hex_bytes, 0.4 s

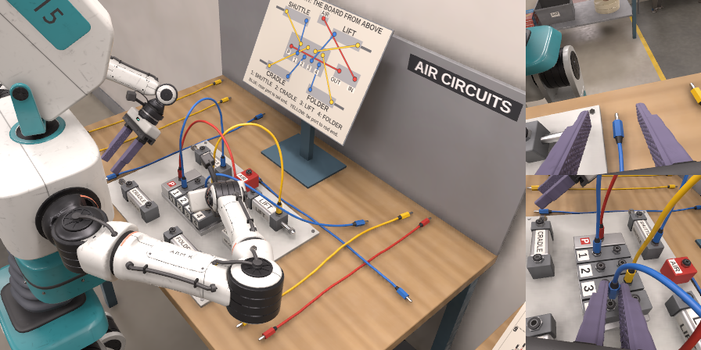R -138 892 991, -25 64 72, 95 0 32, 15. L -439 952 1200, -64 63 -45, -57 0 82, 62. Base. Camera 1000, 0 64 77, 100 0 0

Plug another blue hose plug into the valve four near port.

7A58088377E481C80AFF1800800800800800800847800800800
